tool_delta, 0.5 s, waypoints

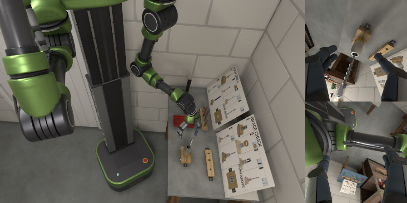R -310 329 496, 0 100 0, 49 0 -87, 126, tips 0 -75 146, 12 74 147, -12 74 147. L 259 1057 611, -9 90 -43, 94 22 25, 91, tips 0 55 145, 12 -53 147, -12 -54 147. Camera 2034, 3 78 63, 100 -4 0

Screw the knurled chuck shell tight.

R500500500500500500500 L502481422479529516501t500501500i500499500m500499500
